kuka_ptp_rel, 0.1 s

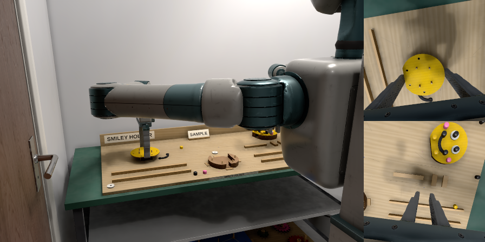R joints 96 40 -98 112 92 -84 -103, 560 -183 919, 0 0 -100, -9 -100 0, 28. L joints 86 50 -91 85 87 -86 -60, 667 386 870, 0 0 -100, 100 -8 0, 113. Torso joints 666. Base. Camera -504 631 1334, 91 -32 -28, -34 -94 -1

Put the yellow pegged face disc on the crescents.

L: PTP_REL {A1 0.44, A2 0.06, A3 0.15, A4 0.19, A5 0.23, A6 -0.52, A7 0.10}
L: GRIP(108.1)
